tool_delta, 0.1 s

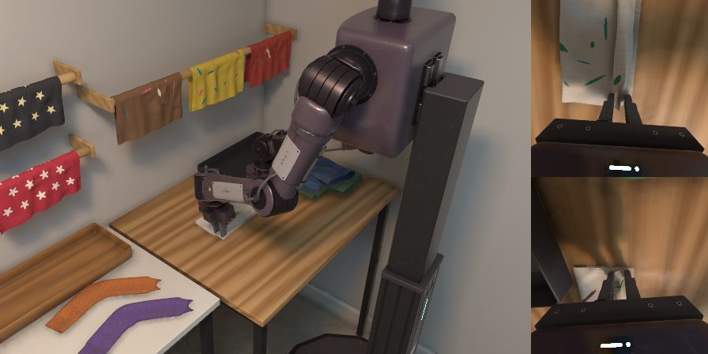R 9 1005 1406, -6 100 -6, 79 0 -62, 17. L -117 1005 1232, 9 99 11, 79 0 -62, 18. Base. Camera 1822, 1 54 84, 100 -3 0

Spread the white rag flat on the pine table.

R500500500500500500495 L500500500500500500494 B500500500
